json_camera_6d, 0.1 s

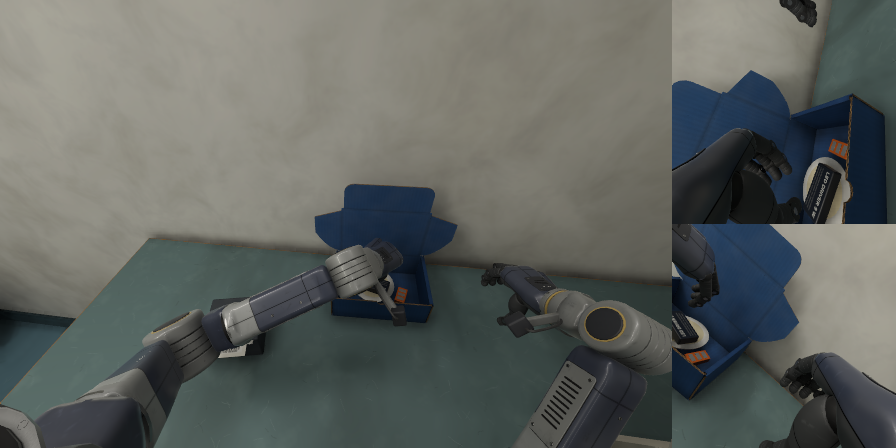R 327 156 568, -1 55 83, -5 -83 55, 65, tips 15 7 125, 21 86 125, 4 87 125, -12 87 122, -27 89 109. L 100 117 659, -11 43 89, -78 52 -35, 28, tips 15 -26 124, 21 -68 125, 4 -70 125, -13 -69 122, -27 -71 109. Base. Camera 645, 0 -75 -66
{"right": {"position": [0.327, 0.156, 0.568], "rotation": [-0.999, 0.034, -0.036, -0.049, -0.832, 0.552], "gripper": 0.065, "thumb": [0.015, 0.007, 0.125], "index": [0.021, 0.086, 0.125], "middle": [0.004, 0.087, 0.125], "ring": [-0.012, 0.087, 0.122], "little": [-0.027, 0.089, 0.109]}, "left": {"position": [0.100, 0.117, 0.659], "rotation": [0.613, 0.738, -0.283, -0.782, 0.517, -0.347], "gripper": 0.028, "thumb": [0.015, -0.026, 0.124], "index": [0.021, -0.068, 0.125], "middle": [0.004, -0.070, 0.125], "ring": [-0.013, -0.069, 0.122], "little": [-0.027, -0.071, 0.109]}, "base": [0.000, 0.000, 0.000]}

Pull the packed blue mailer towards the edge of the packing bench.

{"right": {"position": [0.328, 0.156, 0.568], "rotation": [-0.999, 0.034, -0.036, -0.048, -0.832, 0.552], "gripper": 0.065, "thumb": [0.015, 0.007, 0.125], "index": [0.021, 0.086, 0.125], "middle": [0.004, 0.087, 0.125], "ring": [-0.012, 0.087, 0.121], "little": [-0.027, 0.090, 0.109]}, "left": {"position": [0.065, 0.118, 0.656], "rotation": [0.433, 0.834, -0.344, -0.902, 0.395, -0.177], "gripper": 0.025, "thumb": [0.015, -0.028, 0.124], "index": [0.021, -0.066, 0.125], "middle": [0.004, -0.067, 0.125], "ring": [-0.013, -0.068, 0.122], "little": [-0.027, -0.070, 0.109]}, "base": [0.000, 0.000, 0.000]}
